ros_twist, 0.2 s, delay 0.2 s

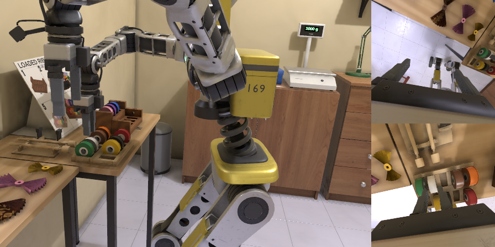R 399 -92 88, 0 0 -100, -18 -98 0, 26. L 363 233 268, 0 0 -100, 0 -100 0, 110. Base. Camera 160 914 458, -6 -95 -31, -100 4 6

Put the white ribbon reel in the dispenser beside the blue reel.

right_twist: {linear: {x: -0.004, y: -0.001, z: -0.061}, angular: {x: 0.00, y: 0.00, z: 0.00}}
right_gripper: {position: 0.026}
left_twist: {linear: {x: 0.000, y: 0.000, z: 0.000}, angular: {x: 0.00, y: 0.00, z: 0.00}}
left_gripper: {position: 0.110}
cmd_vel: {linear: {x: 0.000, y: 0.000}, angular: {z: 0.00}}
